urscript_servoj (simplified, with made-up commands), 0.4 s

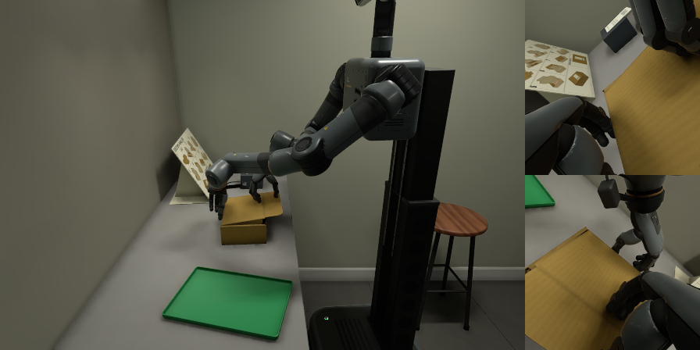R joints 18 34 -59 118 9 -87 69, 426 -49 939, -22 0 -98, 98 -1 -22, 50, tips 17 13 124, 26 79 125, 6 80 124, -16 80 121. L joints 50 20 -62 63 77 -46 -49, 609 -33 888, 11 2 -99, -10 99 1, 47, tips 17 -15 123, 26 -78 125, 6 -78 125, -15 -79 121. Torso joints 816. Base. Camera 490 1115 1462, -4 -94 -35, -100 5 -2
right: servoj([0.3094, 0.5877, -1.0372, 2.0607, 0.1608, -1.5109, 1.2082])
right: rq_move(122)
right: set_thumb([0.017, 0.013, 0.124])
right: set_index([0.026, 0.079, 0.125])
right: set_middle([0.006, 0.080, 0.124])
right: set_ring([-0.016, 0.080, 0.121])
left: servoj([0.8766, 0.3408, -1.0737, 1.0975, 1.3447, -0.8034, -0.8491])
left: rq_move(130)
left: set_thumb([0.017, -0.015, 0.123])
left: set_index([0.026, -0.078, 0.125])
left: set_middle([0.006, -0.078, 0.125])
left: set_ring([-0.015, -0.079, 0.121])
set_torso([0.816])
set_base([0.000, 0.000, 0.0000])

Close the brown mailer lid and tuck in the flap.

right: servoj([0.2979, 0.5911, -1.0488, 2.0753, 0.1376, -1.5149, 1.2180])
right: rq_move(26)
right: set_thumb([0.017, -0.005, 0.124])
right: set_index([0.029, 0.105, 0.124])
right: set_middle([0.006, 0.099, 0.125])
right: set_ring([-0.017, 0.097, 0.121])
left: servoj([0.8723, 0.3459, -1.0805, 1.1101, 1.3321, -0.7985, -0.8474])
left: set_thumb([0.017, -0.014, 0.123])
left: set_index([0.026, -0.078, 0.124])
set_base([0.000, 0.000, 0.0002])
